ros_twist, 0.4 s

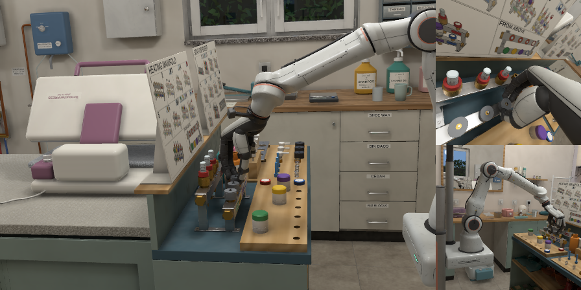R 661 -83 971, 2 6 -100, 65 -76 -3, 27, tips 22 43 176, 33 91 178, 9 92 178, -14 57 92, -30 56 83. Base. Camera 450 1349 1435, 17 -95 -25, -98 -17 -5

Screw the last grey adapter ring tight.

twist: {linear: {x: 0.002, y: -0.001, z: -0.001}, angular: {x: 0.02, y: -0.07, z: -1.55}}
gripper: {position: 0.010}
thumb: {thumb_x: 0.000, thumb_y: 0.020, thumb_z: -0.007}
index: {index_x: -0.001, index_y: -0.013, index_z: -0.005}
middle: {middle_x: 0.000, middle_y: -0.009, middle_z: -0.002}
ring: {ring_x: 0.000, ring_y: 0.000, ring_z: -0.012}
little: {little_x: 0.002, little_y: 0.003, little_z: -0.009}
cmd_vel: {linear: {x: 0.000, y: 0.000}, angular: {z: 0.000}}
